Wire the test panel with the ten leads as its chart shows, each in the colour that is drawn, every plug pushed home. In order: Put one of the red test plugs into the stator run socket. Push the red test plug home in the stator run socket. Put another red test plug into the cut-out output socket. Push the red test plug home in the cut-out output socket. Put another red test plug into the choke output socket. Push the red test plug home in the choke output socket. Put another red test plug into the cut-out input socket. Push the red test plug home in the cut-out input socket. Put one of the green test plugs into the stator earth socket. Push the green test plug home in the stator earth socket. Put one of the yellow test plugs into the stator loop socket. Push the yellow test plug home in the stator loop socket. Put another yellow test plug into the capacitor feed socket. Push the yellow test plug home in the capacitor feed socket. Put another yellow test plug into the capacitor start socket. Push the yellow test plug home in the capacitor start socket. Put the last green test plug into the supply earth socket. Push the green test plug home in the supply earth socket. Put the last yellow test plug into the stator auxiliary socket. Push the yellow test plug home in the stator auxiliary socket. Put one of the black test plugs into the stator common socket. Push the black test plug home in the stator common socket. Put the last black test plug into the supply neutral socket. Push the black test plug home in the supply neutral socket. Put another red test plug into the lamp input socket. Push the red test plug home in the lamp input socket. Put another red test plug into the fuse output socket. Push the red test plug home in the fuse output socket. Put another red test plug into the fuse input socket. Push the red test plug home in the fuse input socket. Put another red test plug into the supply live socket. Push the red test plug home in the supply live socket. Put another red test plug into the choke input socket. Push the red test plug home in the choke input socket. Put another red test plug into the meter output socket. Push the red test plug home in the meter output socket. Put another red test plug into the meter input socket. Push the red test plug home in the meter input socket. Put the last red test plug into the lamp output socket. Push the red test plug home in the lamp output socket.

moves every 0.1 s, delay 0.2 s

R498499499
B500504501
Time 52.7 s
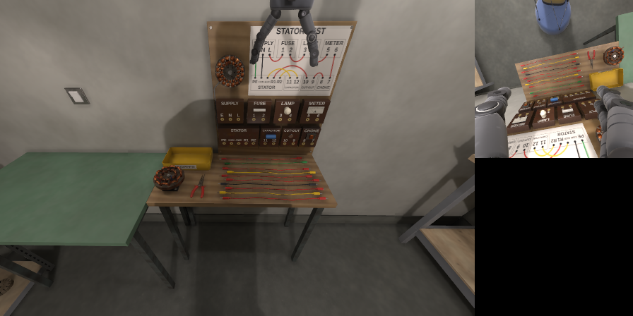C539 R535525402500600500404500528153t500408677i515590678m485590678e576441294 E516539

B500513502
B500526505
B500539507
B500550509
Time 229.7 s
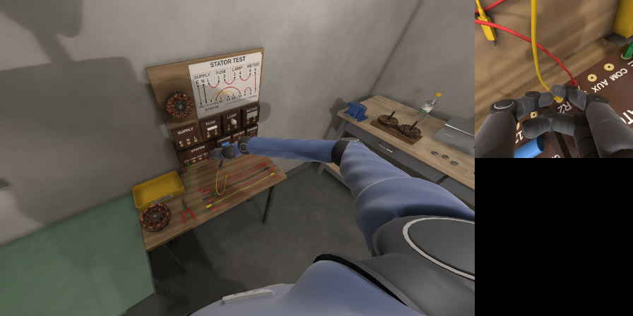C546 R463703450457571557412453492000t500488667i515504672m485475620e603615367 E480545

R494496508501501501500t500508497i500487495
R494498508t500512495i500486494
R496500506t500514492i500485492
R496500505t500516492i500484491
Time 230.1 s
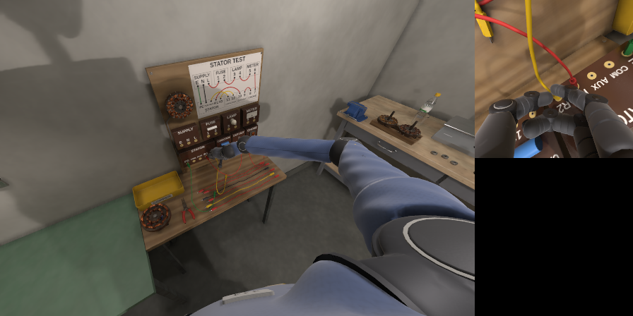C546 R462703451458570557412453492000t500487667i515502672m485475620e602615367 E480545

hold
R496499506
R496497506
R497497504e498497503
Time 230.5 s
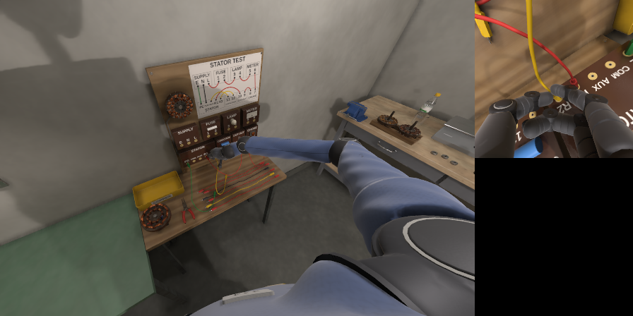C546 R462703452458570557412453493000t500487667i515503672m485475620e602615368 E480545

R498498502
R498498501
R499498500
hold
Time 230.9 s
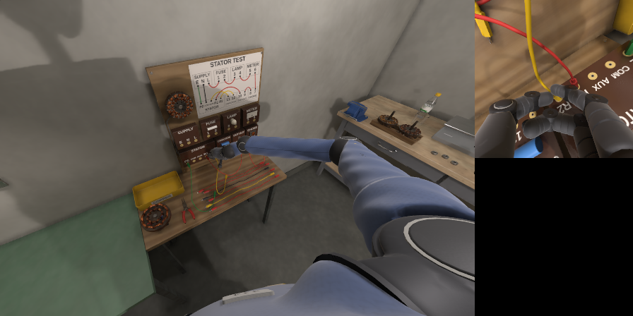C546 R463703451458570557412453493000t500488667i515503672m485475620e603614367 E480545

hold
hold
Rt500485501i500506504
Rt500484502i500508505
Rt500487500i500509505
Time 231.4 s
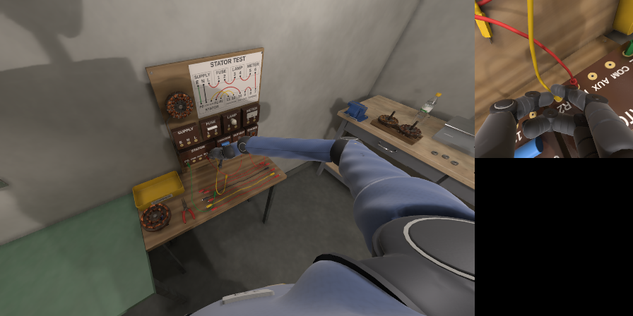C546 R463703451457570557412453492000t500488667i515503672m485475620e603614367 E480545

Rt500485501i500510506
Rt500491501i500508504
Rt500495502i500502503
Rt500501501i500496499
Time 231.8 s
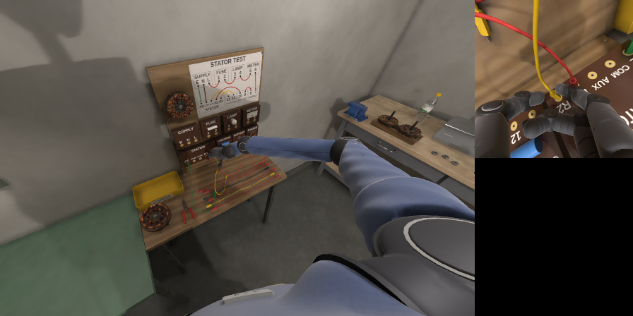C546 R463702451457570557412453492005t500467669i515514679m485475620e603614367 E480545

Ri500494497
Ri500495497
Ri500495497
Ri500494496
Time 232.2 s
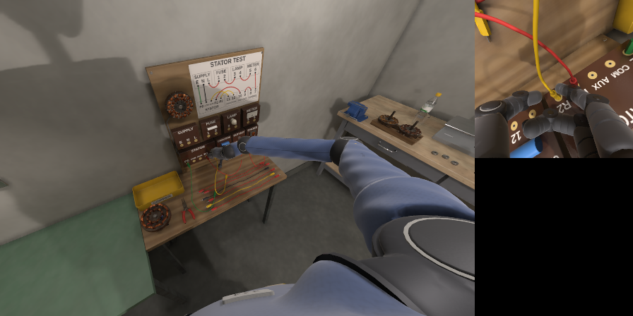C546 R463702451457570558412453492003t500468670i515511678m485475620e603614367 E480545

Ri500492495
R501497498i500492495
R504490493i500493497
R509483487i500496500
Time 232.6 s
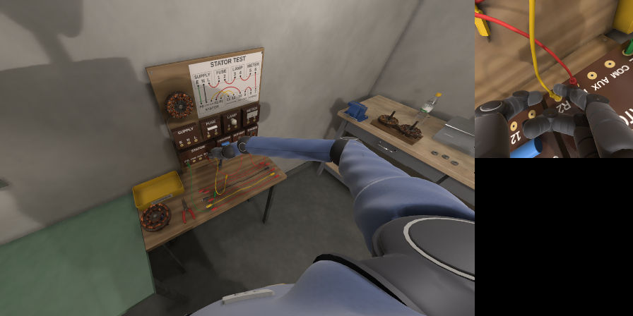C546 R463702451457570557412453492000t500468670i515506674m485475620e603614367 E480545

R515481476500502498500i500500503
R520485465501505497500i500505504
R525493459502508496500e520498490
R528503456502510495500i500504501e517502489
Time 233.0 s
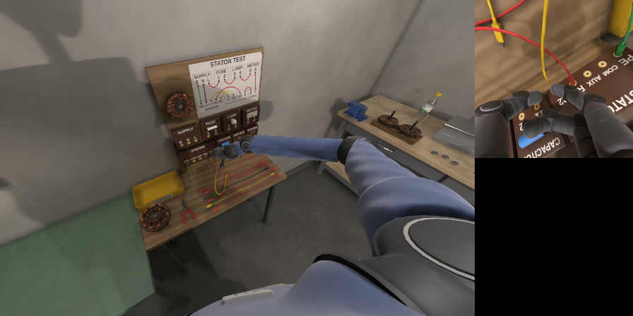C546 R469696442461570559411454495000t500468670i515504676m485475620e611612364 E480545

R529513458502512494500e512509488
R530522460501513493500e507516487
R530527463501514492500e502519488
R528531466502514492500
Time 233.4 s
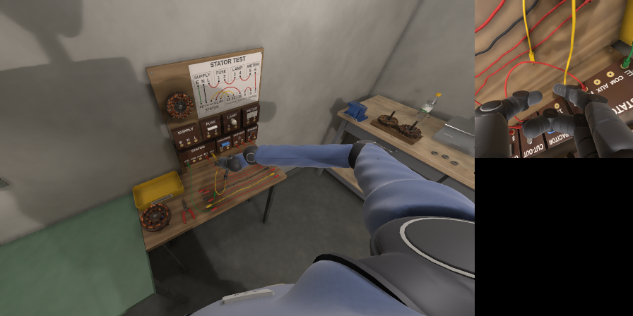C546 R480699427474571565408460506001t500468670i515508677m485475620e616613361 E480545

R519537475502513493500
R508541487501511494500
R495538504501507496500
R485528519501504497500e469511509
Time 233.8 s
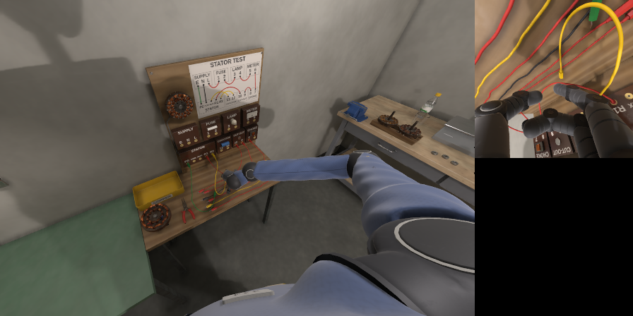C546 R491713416493571570408469523001t500468670i515508677m485475620e616621356 E480545

R482515527e472508509
R483505527e478506506
R486499525e484503505
R489498521e486502505
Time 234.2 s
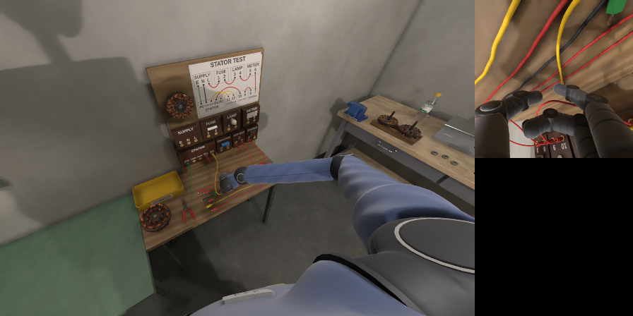C546 R486724424499571570408472527001t500468670i515508677m485475620e604627359 E480545

R492499515e489501505
R494498510e492500503
Re496500501
R499498500
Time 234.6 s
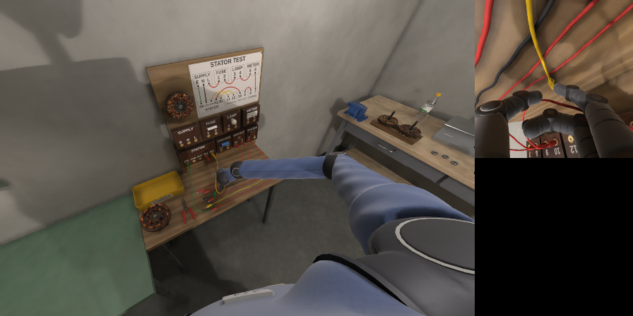C546 R481724433499571570408472527001t500468670i515508677m485475620e598628361 E480545

hold
hold
Rt500495501i500492495
hold
Ri500493494
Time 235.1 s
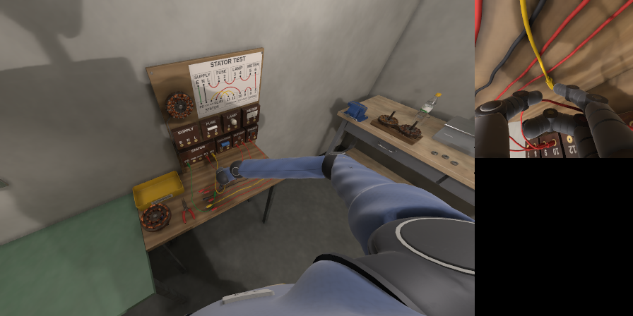C546 R481724433499571570408472527001t500468670i515508677m485475620e598628361 E480545

R499498499i500496495
Ri500497497
hold
hold
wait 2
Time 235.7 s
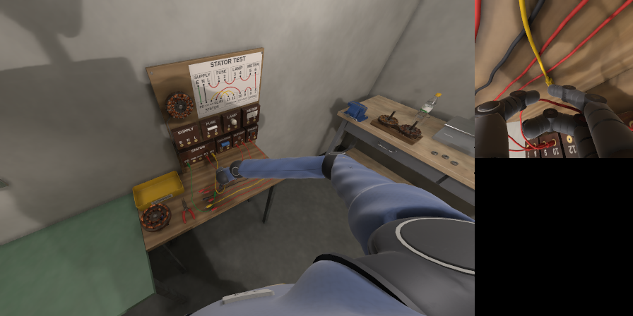C546 R481724433499571570408472527001t500463671i515498669m485475620e598628361 E480545

R495500501500499503500
R492502502500497505500
R494505502500497504500
R497507500500498502500
R499505499
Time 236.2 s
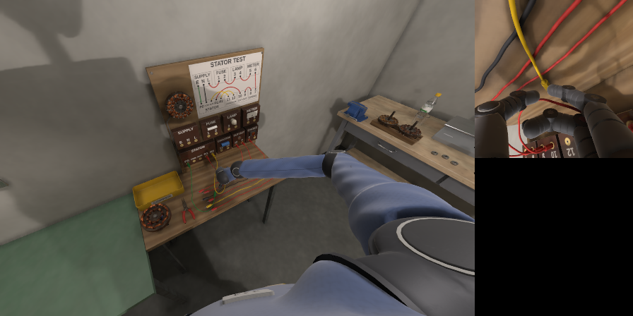C546 R479725434494571570409468525001t500463671i515498669m485475620e598626362 E480545

R499501498
Rt500501497
hold
hold
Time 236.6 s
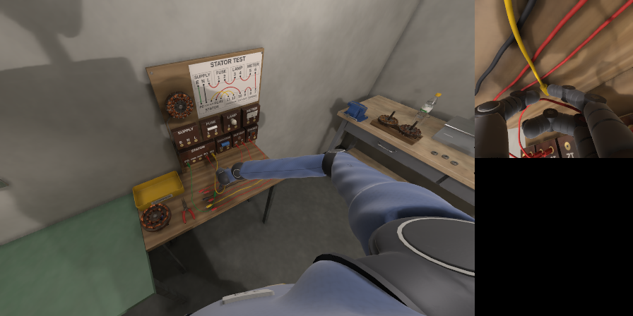C546 R479727434493571570409467524000t500464670i515498669m485475620e598626363 E480545

Rt500513498
R500498499t500516501
Rt500515502
Rt500515501
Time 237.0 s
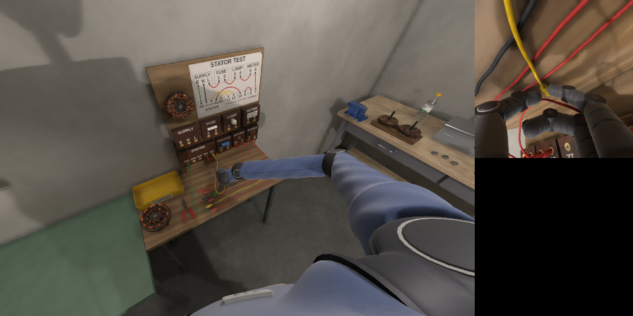C546 R479727434493571570409467524000t500471667i515498669m485475620e598626362 E480545

Rt500517498
Rt500521494i500495497
Rt500523490i500489493
Rt500523490i500483490
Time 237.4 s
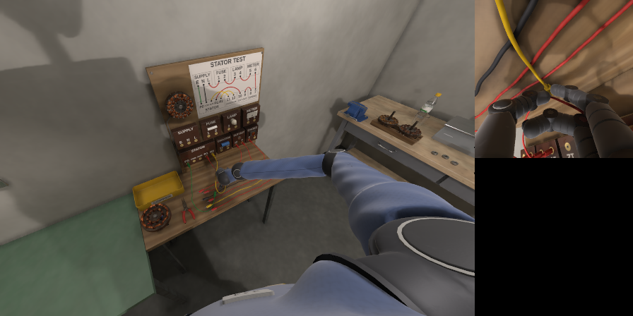C546 R479727434493571570409467524000t500485672i515505672m485475620e598626362 E480545

Rt500522490i500483490
hold
hold
hold
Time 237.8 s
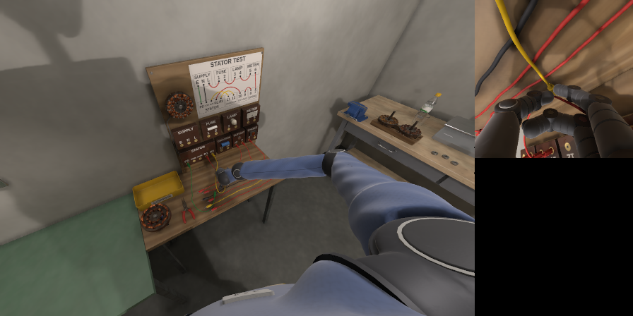C546 R479727434493571570409467524000t500489673i515509673m485475620e598626362 E480545

R499497499
R499496499
R499496499e500496503
R500496499e500496503
R500495499e501498501
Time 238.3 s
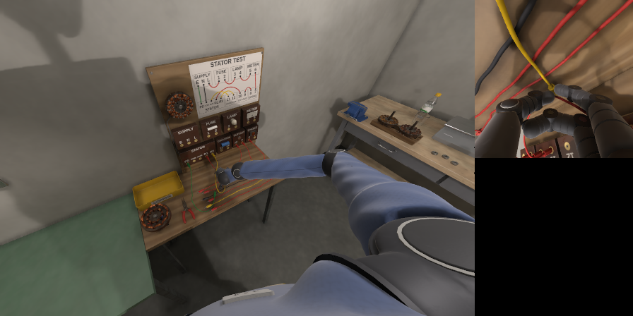C546 R479727434493571570409467524000t500490673i515510673m485475620e598626362 E480545

R500494498e502500499
R499492499e502499499
R499493499e501499500
Re501500500
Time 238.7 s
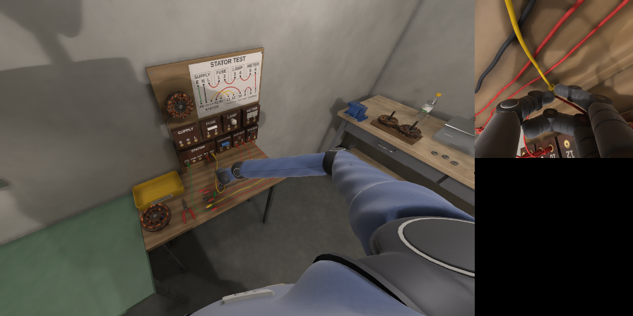C546 R479725434493571570409467524000t500490673i515510673m485475620e598625363 E480545

hold
hold
hold
hold
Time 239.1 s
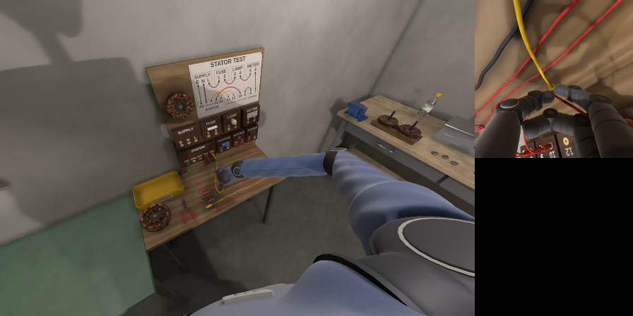C546 R479724434493571570409467524000t500490673i515510673m485475620e598625363 E480545

R500493490
R501488480
R502488469
R503491462
R503489459501499499500
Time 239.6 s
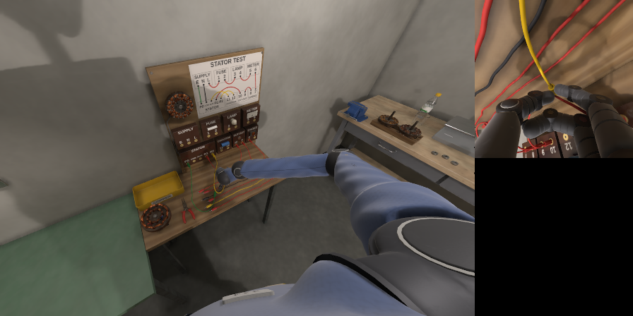C546 R479721429493571570409467524000t500490673i515510673m485475620e600625362 E480545

R503483463501498497500
R503476480502496492500
R505471499503494487500e499508494
R507476517504493484500e494501502
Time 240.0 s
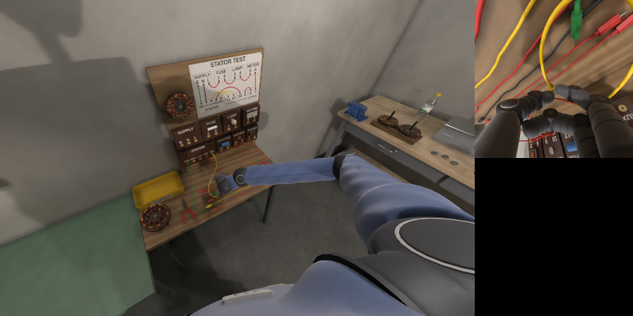C546 R481714414494570571406471520000t500490673i515510673m485475620e606627358 E480545

R510486526505493482500e491491510
R512492530505493482500e490480518
R513493530505492483500e490473521
R513494530505492483500e489470523
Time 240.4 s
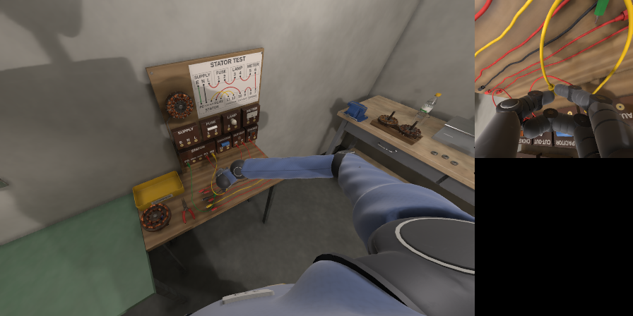C546 R485708422501567574401491510000t500490673i515510673m485475620e604626360 E480545

R513495529505492483500e488469521
R512494530505493483500e484467522
R512495531505493483500e482466522
R508495532505492484500e480467520
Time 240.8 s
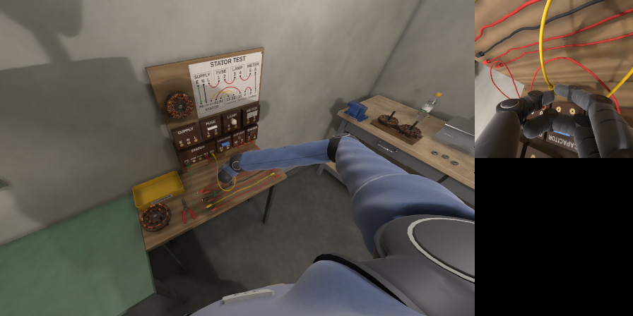C546 R491706434507560580401515498000t500490673i515510673m485475620e599612369 E480545

R505496532505493484500e477470520
R501495532505494486500
R497496529504495489500
R493497523503496492500
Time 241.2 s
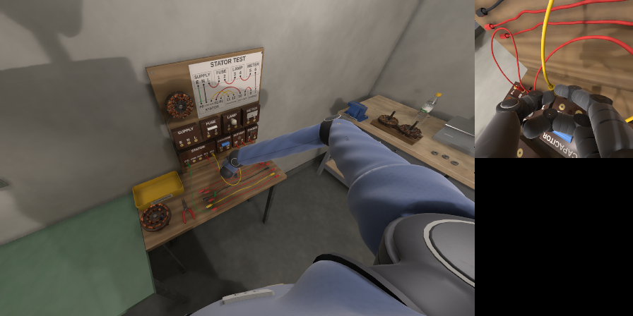C546 R494705451511550586409540489000t500490673i515510673m485475620e588595380 E480545

R492497517502498495500
R495497509501499497500
hold
hold
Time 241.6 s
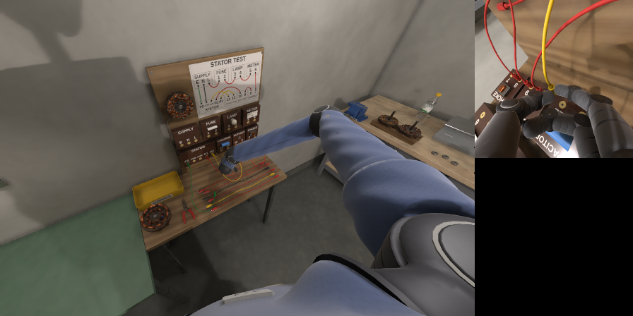C546 R492704459512546588413548487000t500490673i515510673m485475620e581591383 E480545

hold
hold
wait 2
R499499498
hold
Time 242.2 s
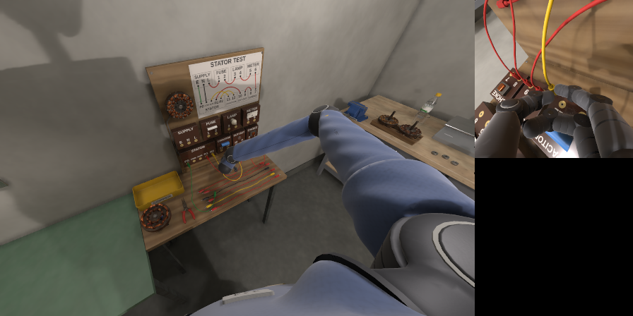C546 R492704459512546588413548487000t500490673i515510673m485475620e580591383 E480545

hold
hold
R492493502500501500500
R485489505500502501500
R484490508500502501500
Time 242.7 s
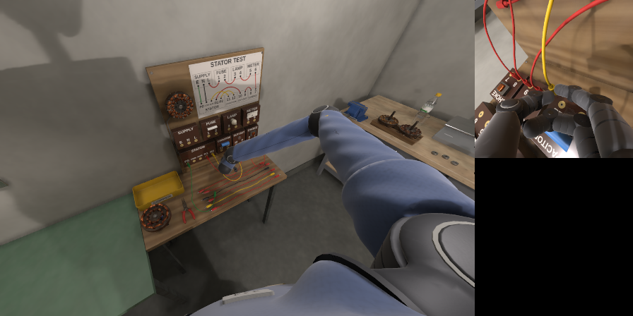C546 R492704459512546588413548487000t500490673i515510673m485475620e580592383 E480545

R489495509501502500500
R492497507
R494497506
R495497506
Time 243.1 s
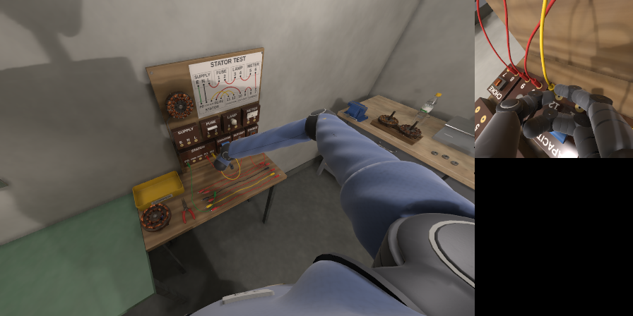C546 R487702462514546588413547489000t500490673i515510673m485475620e577595383 E480545

R495497505
hold
hold
hold
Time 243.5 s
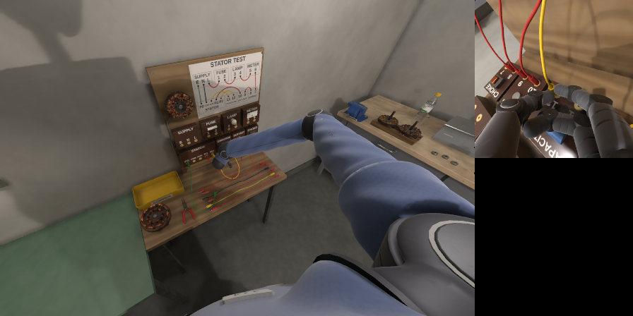C546 R485701465515546588413548490000t500490673i515509673m485475620e575595383 E480545

hold
Rt500487500i500510503
Rt500488500i500515506
Rt500488499i500517506
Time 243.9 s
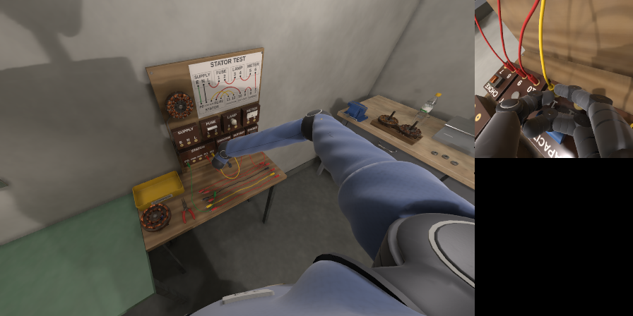C546 R484701465515546588413548490000t500489673i515509673m485475620e574596383 E480545

Rt500488499i500506504
Rt500493498i500495500
Rt500498497i500492499
Rt500503498i500493499
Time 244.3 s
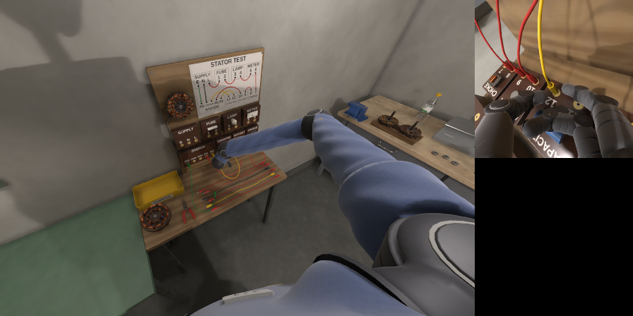C546 R484701465514546588413548490003t500474672i515523679m485475620e575595383 E480545

hold
R499499499t500502499
hold
hold
hold
